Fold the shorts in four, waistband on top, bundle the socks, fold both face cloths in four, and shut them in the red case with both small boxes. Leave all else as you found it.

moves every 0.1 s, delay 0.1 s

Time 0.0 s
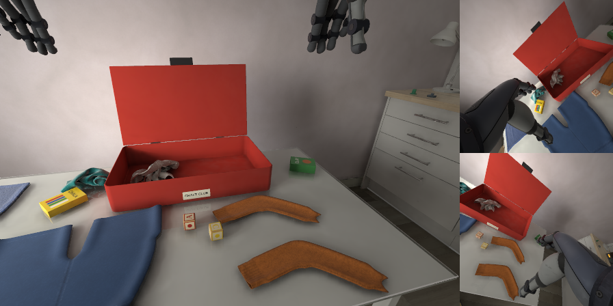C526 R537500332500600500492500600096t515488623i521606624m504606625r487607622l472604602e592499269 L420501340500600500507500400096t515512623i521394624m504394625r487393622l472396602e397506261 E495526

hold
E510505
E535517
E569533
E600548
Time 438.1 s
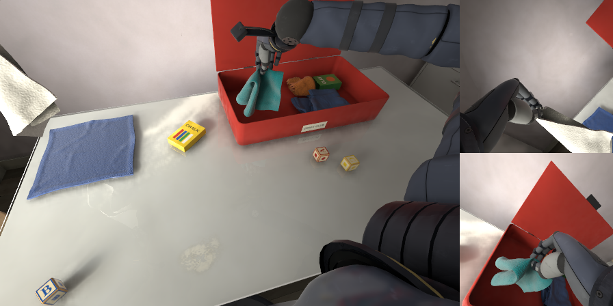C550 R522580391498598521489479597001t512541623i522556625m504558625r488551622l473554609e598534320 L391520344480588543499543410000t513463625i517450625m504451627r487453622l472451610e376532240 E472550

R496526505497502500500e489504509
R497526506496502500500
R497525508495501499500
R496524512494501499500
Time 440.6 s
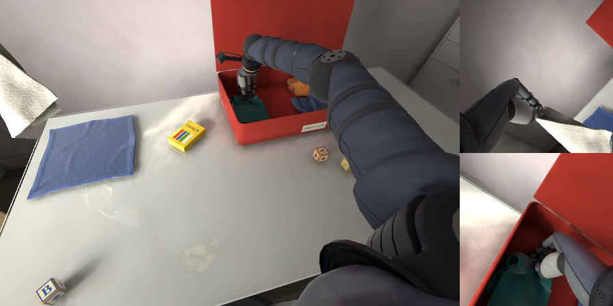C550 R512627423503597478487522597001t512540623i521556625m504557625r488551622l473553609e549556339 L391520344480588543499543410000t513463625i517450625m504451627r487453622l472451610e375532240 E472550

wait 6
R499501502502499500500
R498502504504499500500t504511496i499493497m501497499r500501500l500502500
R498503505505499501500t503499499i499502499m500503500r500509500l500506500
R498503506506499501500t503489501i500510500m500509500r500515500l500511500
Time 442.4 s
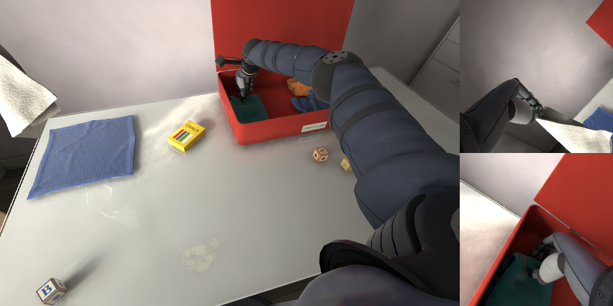C550 R511628425502599486485514598027t515525625i521567625m504567625r488568622l473570609e550557339 L391520344480588543499543410000t513463625i517450625m504451627r487453622l472451610e375532240 E472550

R500499502502500500500
R500500504503500501500
R499500505504500501500t500499500r500498500l500498500
R499500505505499501500t501504500i500498500m500499500r500494500l500494500
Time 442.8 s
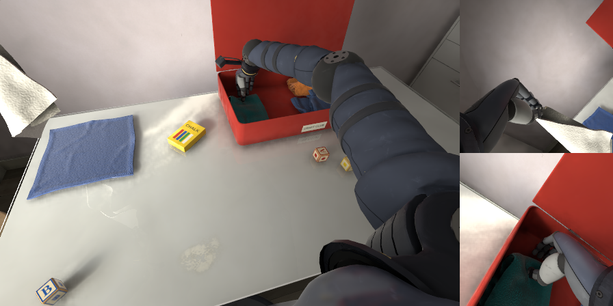C550 R511628427502599489485511598028t515525624i521568625m504568625r488569622l473571609e551557339 L391520344480588543499543410000t513463625i517450625m504451627r487453622l472451610e375532240 E472550

R498499506506499501500t500501500i500499500r500499500l500499500
R499498507508499501500t501504500i500497500r500496500l500496500
R498497507508500501500t500499500i499500500m500501500r500502500l500502500e504493499
R499494505508500502500i500501500m500500501r500503500
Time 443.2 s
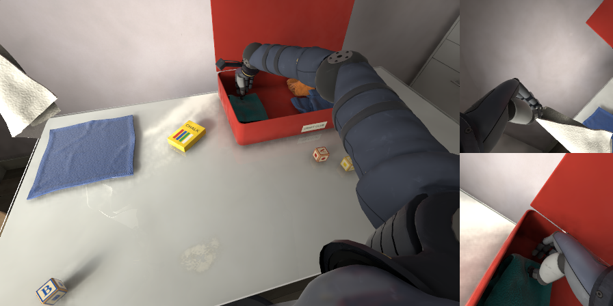C550 R510627430501600499483501599024t515527624i521566625m504567625r488565622l473567610e552556339 L391520344480588543499543410000t513463625i517450625m504451627r487453622l472451610e376532240 E472550

R499490503508500502500t500497500i500503500m500502500r500505500l500505500
R502484502507500501500
R502478500505499501500
R505475498503499501500
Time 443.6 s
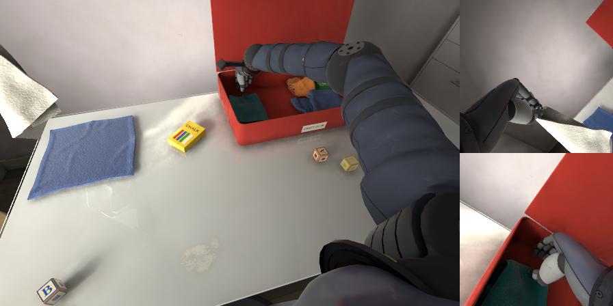C550 R510622432499600510483490598029t515525624i521569625m504569625r488569622l473571610e556552339 L391520344480588543499543410000t513463625i517450625m504451627r487453622l472451610e375532239 E472550

R507477495502499500500
R509478493502498500500
R511479492t500498500i500502500m500502500r500502500l500502500e521484493
R513481492501498500500e520487494
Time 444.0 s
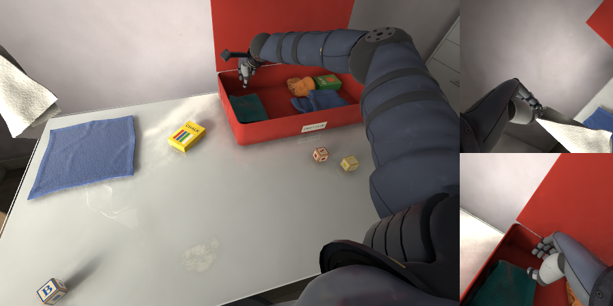C550 R513614430498599513481487597029t515525624i521569625m504569625r488569622l473572610e564546338 L391520344480588543499543410000t513463625i517450625m504451627r487453622l472451610e375532239 E472550

R513483491500498500500i500502500r500502500e520489493
R513484491
R514485491498499500500
R514487491498498500500
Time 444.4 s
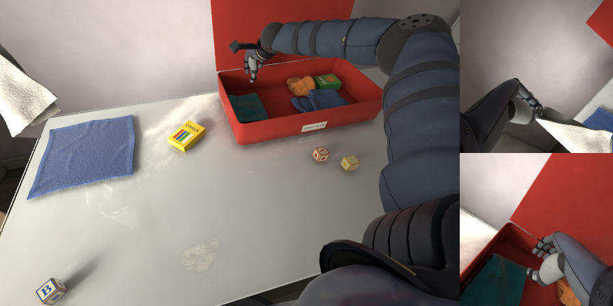C550 R519605426497599513479487597033t515523624i521571625m504571625r487572622l473573610e573540335 L391520344480588543499543410000t513463625i517450625m504451627r487453622l472451610e376532240 E472550

R514489492
R512491493499499500500
R510494494
R508496495499499499500
